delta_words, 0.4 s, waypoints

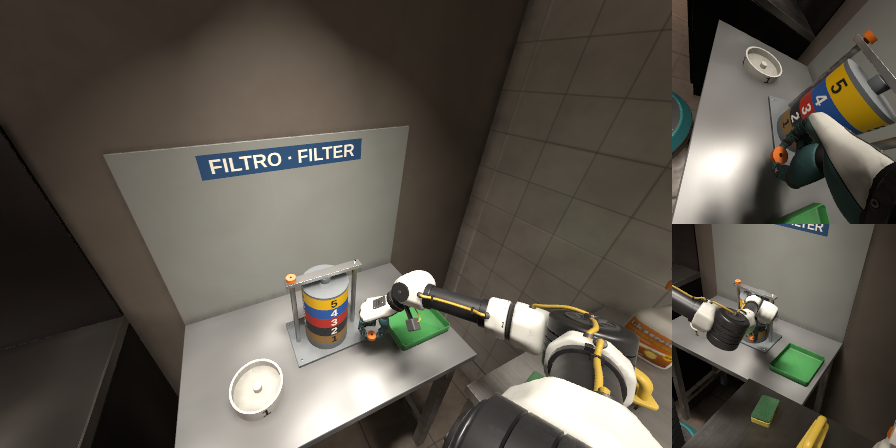R 103 667 471, 1 100 0, -99 1 14, 11, tips 16 29 124, 16 64 125, 6 45 62, -10 43 56, -22 42 51. Base. Camera 790, 0 52 85, 100 0 0

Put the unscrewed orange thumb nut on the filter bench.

R right 7 down 76 near 43 cw 11 close 11t502518494i503480493m500500500r500500500l500500500 B500500500
